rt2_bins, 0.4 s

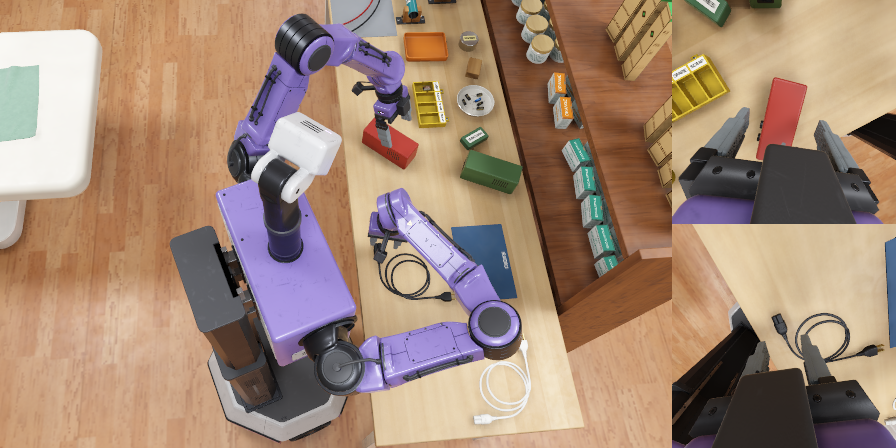R 315 32 99, 2 5 -100, 85 -52 -1, 47. L 478 307 115, 15 -28 -95, -83 -55 3, 94. Base. Camera -63 -408 1439, 19 36 -91, 92 -40 4

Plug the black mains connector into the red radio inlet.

0 126 128 107 128 127 154 128 129 126 124 126 126 122 0 128 128 128
